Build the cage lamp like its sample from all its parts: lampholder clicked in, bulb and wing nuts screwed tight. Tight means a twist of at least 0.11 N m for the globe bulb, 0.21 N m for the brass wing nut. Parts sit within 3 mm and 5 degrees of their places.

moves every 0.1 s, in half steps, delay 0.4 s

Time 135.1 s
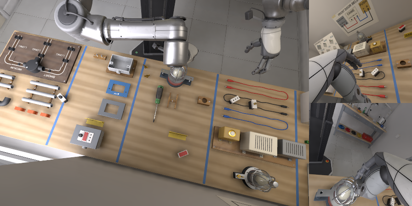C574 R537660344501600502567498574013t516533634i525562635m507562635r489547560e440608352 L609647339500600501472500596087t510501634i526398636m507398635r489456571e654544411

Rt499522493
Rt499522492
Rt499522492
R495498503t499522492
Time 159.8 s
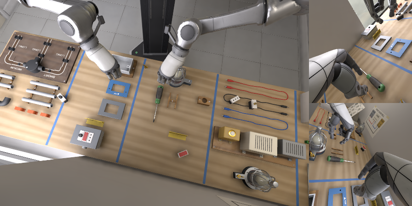C574 R457651330500600499570499429011t515531634i517570635m506546580r489543571e368598402 L513668331501600501556499583014t515471634i517428635m506453580r489456571e612587358

R499498503 L473556564t500498500i500501500m501500500r500501501e467566509
L485542538500502500500m500500501e477546509
L494526520e487526506
L500510509
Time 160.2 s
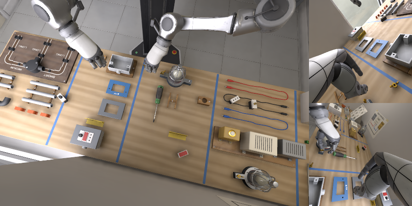C574 R448646336500600500572500431011t515531634i517570635m506546580r489543571e363587411 L501682352500600500558500581012t515470634i517430635m506453580r489456571e600606357

hold
hold
hold
L501498502
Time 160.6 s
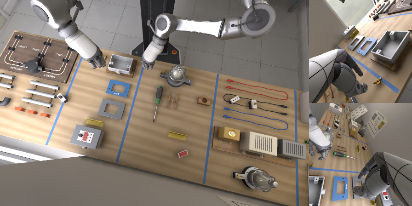C574 R448647336500600500572500431011t515531634i517570635m506546580r489543571e363587411 L498689357500600500559500581011t515469634i517430636m507453580r489457572e597613359

hold
R505498502 L504498503
L505498502
hold
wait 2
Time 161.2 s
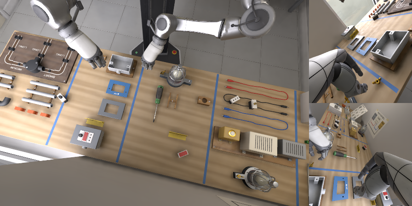C574 R448647336500600500572500431011t515531634i517570635m506546580r489543571e363588410 L499689357500600500559500581011t515469634i517430636m507453581r489457572e597613359

L492528511
L483554519
L487554515e480542514
L496538506e491524509
L502520504e498512505
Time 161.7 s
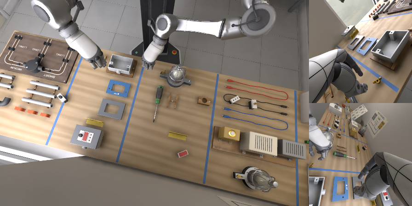C574 R448647336500600500572500431011t515531634i517570635m506546580r489543571e363588410 L499689357500600500559500581011t515469634i517430636m507453581r489457572e596615359

Le501504502
R504498503
hold
hold
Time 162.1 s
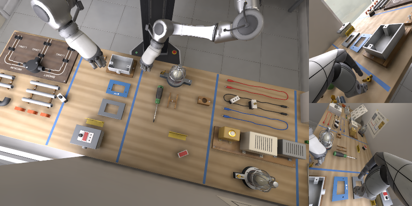C574 R448647336500600500572500431011t515531634i517570635m506546580r489543571e363588410 L496700360500600500559500581012t515469634i517430636m507453581r489457572e594622362

hold
Lt500499500i500503500
Lt501495500i500506500
hold
L501500502t501496500i501506500
Lt501496500i501506500
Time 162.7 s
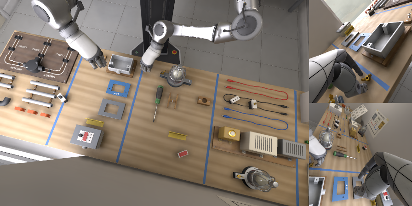C574 R448647336500600500572500431011t515531634i517570635m506546580r489543571e363588410 L496700360500600500559500581011t515469634i517430636m507453581r489457572e594622362

Lt501496500i501506500
Li500506500
Lt500496500i500506499
Lt500496500
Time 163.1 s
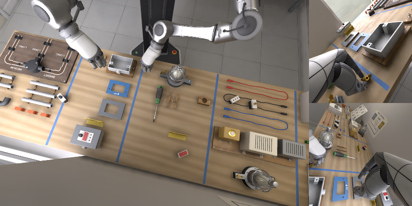C574 R448647336500600500572500431011t515531634i517570635m506546580r489543571e363588410 L496700360500600500559500581002t516464634i517437636m506453581r489457572e594622362

Li500502499
Lt500497499i501505499m500500499r500499499
Lt501493497i502510497m500500497r500500497
Lt501493497m500500496
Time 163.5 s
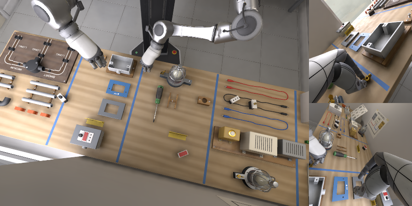C574 R448647336500600500572500431011t515531634i517570635m506546580r489543571e363588410 L496700360500600500559500581000t517460635i518443636m506453581r489457572e594622362

Lt501492497i502510496r500500497
Lt501491498i501509497m500500497r500500497
Lt501491497m500500497r500500497
Lt501491497m500500497r500500497
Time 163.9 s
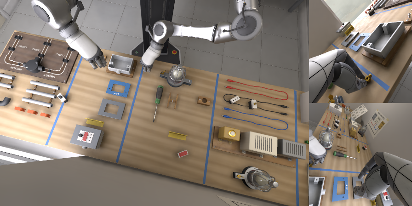C574 R448647336500600500572500431011t515531634i517570635m506546580r489543571e363588410 L496700360500600500559500581000t517460634i518445636m506453578r489457569e594622362

L503496501t501492498m500500497r500499497
L504480500m501500497r500499497
L507462497
L521444483500498500500t501491497i501508497m500500497r500499497e522454485
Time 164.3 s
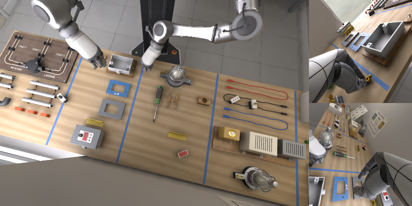C574 R448647336500600500572500431011t515531634i517570635m506546580r489543571e363588410 L496700360500600500559500581000t517460634i518445635m506453574r489457566e594622362

L539430466500496500500e539434484
L553420453500494500500e553418486
L561414451500494500500i501506498m500499498r500498499e561410493
L565412451500496500500e565408502
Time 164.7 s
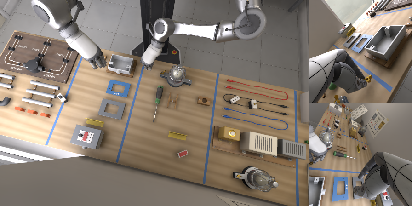C574 R448647336500600500572500431011t515531634i517570635m506546580r489543571e363588410 L498693358500600500558500581000t517460635i518446635m507453571r489456562e597617360

L569414454500494500500e565412511
L576420459500494500500e570414522
L585428464500494500500e574418533
L598444469500494500500e580428546
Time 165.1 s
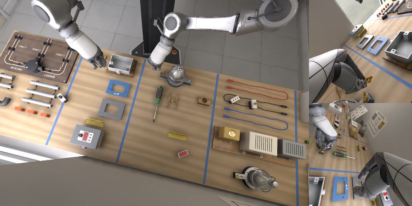C574 R448647336500600500572500431011t515531634i517570635m506546580r489543571e363588410 L511675347500600500555500583000t517461634i518447635m507452568r489453560e610598359

L609466477500492500500
L613502486500492500500
L608540495499492498500
L589574500e546536549
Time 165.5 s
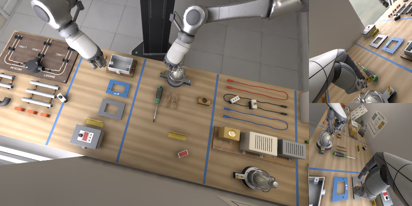C574 R448647336500600500572500431011t515531634i517570635m506546580r489543571e363588410 L529660338500600500551500586000t517461634i518447635m507452568r489453560e627581366

L565594502500496500500e528552535
L541600502
L523592502t502489497i501505499m500499500
L511570504
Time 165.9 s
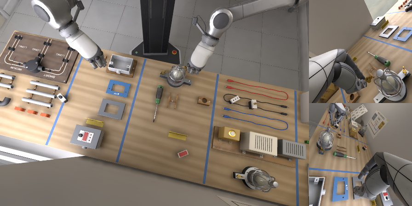C574 R448647336500600500572500431011t515531634i517570635m506546580r489543571e363588410 L551667336500600499547500588000t517461634i518447635m507452568r489453560e642582380

L504546505
L502522504i501508497
hold
hold
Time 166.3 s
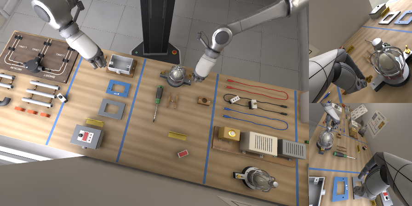C574 R448647336500600500572500431011t515531634i517570635m506546580r489543571e363588410 L557687336500600500546500589000t517459634i518444636m507451568r489453560e644596384

hold
L500500500498500501500
L500504500497500504500
L501506502497500504500
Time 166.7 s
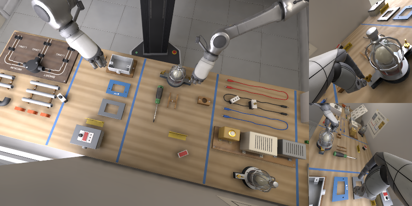C574 R448647336500600500572500431011t515531634i517570635m506546580r489543571e363588410 L557690336500600500546500589000t517459634i518444636m507451568r489453560e644598385

L501508502496500502500
L499510503
L499510503e496506495
L501508502e496504495
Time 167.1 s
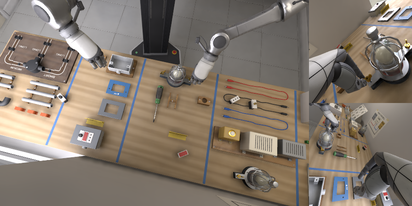C574 R448647336500600500572500431011t515531634i517570635m506546580r489543571e363588410 L557691336498600498546502589000t517459634i518444636m507451568r489453560e644600386

L501506502e496504497
L501502502
hold
hold
